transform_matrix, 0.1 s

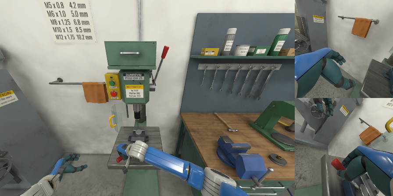R 536 159 1017, 14 15 -98, 64 74 21, 16, tips 16 32 123, 17 63 125, 4 62 124. L 456 349 1094, 63 -43 -64, -56 -83 0, 66, tips 15 -6 124, 21 -87 126, 5 -88 126. Base. Head 0 26. Camera 147 5 1613, 90 0 -44, 0 -100 0
right matrix: -0.757 0.639 0.136 0.536 0.653 0.742 0.154 0.159 -0.002 0.206 -0.979 1.017; gripper: 0.016; thumb: 0.016 0.032 0.123; index: 0.017 0.063 0.125; middle: 0.004 0.062 0.124
left matrix: 0.534 -0.564 0.630 0.456 -0.361 -0.826 -0.433 0.349 0.765 0.004 -0.644 1.094; gripper: 0.066; thumb: 0.015 -0.006 0.124; index: 0.021 -0.087 0.126; middle: 0.005 -0.088 0.126
base: 0.000 0.000 0.000
head: 0.002 0.451

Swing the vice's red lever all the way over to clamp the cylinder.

right matrix: -0.837 0.537 0.105 0.519 0.547 0.820 0.169 0.136 0.004 0.199 -0.980 1.012; gripper: 0.001; thumb: 0.018 0.058 0.112; index: 0.020 0.041 0.117; middle: 0.005 0.051 0.120
left matrix: 0.533 -0.564 0.631 0.455 -0.362 -0.826 -0.432 0.348 0.765 0.002 -0.644 1.095
head: 0.003 0.451
